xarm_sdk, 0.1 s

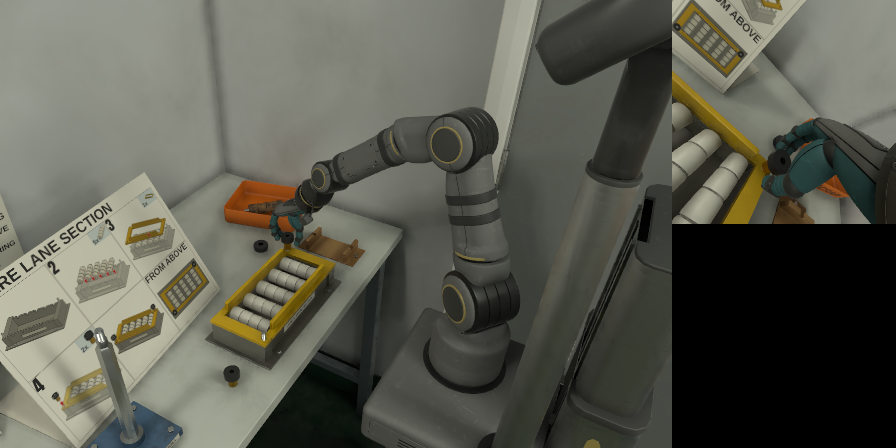R 509 -96 851, -2 -1 -100, 100 -4 -2, 35, tips 13 15 104, 20 63 106, 5 63 105. Base. Camera -45 705 1582, 39 -72 -58, -87 -49 3
arm.set_servo_cartesian([509.5, -96.4, 851.2, -179.1, 0.9, 87.6])
arm.set_gripper_position(374)
arm.move_thumb(12.9, 15.2, 104.3)
arm.move_index(20.2, 63.1, 105.5)
arm.move_middle(5.5, 63.4, 105.3)
base.move(0.0, 0.0, 0.0)

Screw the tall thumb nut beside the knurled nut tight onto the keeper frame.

arm.set_servo_cartesian([512.2, -96.3, 854.1, -179.8, 0.0, 115.6])
arm.set_gripper_position(372)
arm.move_thumb(13.0, 15.3, 104.4)
arm.move_index(20.3, 63.7, 105.8)
arm.move_middle(5.5, 63.2, 105.3)
